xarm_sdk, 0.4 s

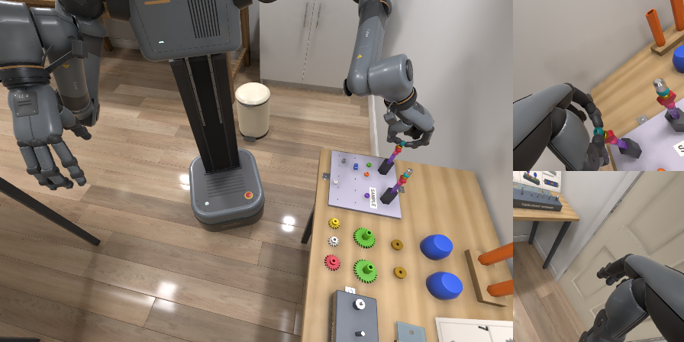R 459 -244 278, 0 0 -100, 100 0 0, 96, tips 17 -13 122, 29 106 124, 6 107 125, -18 107 121. L 474 513 139, -4 3 -100, -37 -93 -1, 2, tips 17 -32 107, 25 -56 109, 6 -45 63, -14 -43 56. Base. Camera 826 41 639, -57 11 -81, 21 98 -2
right.set_servo_cartesian([458.8, -243.7, 277.8, -179.9, 0.0, 90.0])
right.set_gripper_position(850)
right.move_thumb(16.8, -12.7, 121.9)
right.move_index(29.1, 105.9, 123.5)
right.move_middle(5.6, 107.0, 124.6)
right.move_ring(-18.0, 106.8, 121.1)
left.set_servo_cartesian([474.1, 513.2, 139.0, -179.2, 2.6, -21.7])
left.set_gripper_position(18)
left.move_thumb(17.2, -31.9, 107.4)
left.move_index(24.8, -56.0, 108.9)
left.move_middle(5.6, -44.8, 63.0)
left.move_ring(-13.6, -42.9, 56.1)
base.move(0.0, 0.0, 0.0)

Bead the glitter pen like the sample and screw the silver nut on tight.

right.set_servo_cartesian([459.0, -243.8, 277.9, -180.0, 0.0, 90.0])
left.set_servo_cartesian([474.3, 513.4, 135.4, -179.2, 2.5, -21.8])
left.set_gripper_position(0)
left.move_thumb(18.4, -35.0, 106.8)
left.move_index(24.7, -52.5, 107.0)
left.move_middle(5.6, -44.8, 62.9)
left.move_ring(-13.4, -42.6, 56.3)
